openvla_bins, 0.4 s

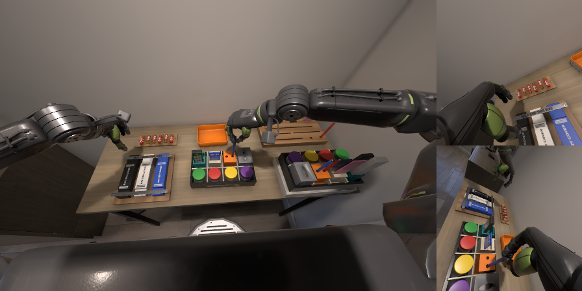R 62 -23 515, -5 54 84, -89 -40 21, 0, tips 15 38 124, 24 51 125, 7 55 126, -10 41 60, -20 38 55. L -335 -21 520, 0 56 83, 31 79 -53, 57, tips 15 -10 124, 24 -83 126, 7 -83 125, -10 -41 66, -22 -39 60. Base. Head -3 56. Camera 620, 0 -56 -83

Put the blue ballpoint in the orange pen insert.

128 137 140 130 128 128 0 128 128 128 128 128 128 128 128 128 128 128 128 128 128 128 128 128 128 128 128 128 152 128 128 128 128 128 128 128 128 128 128 128 128 128 128 128 128 128 128 128 128
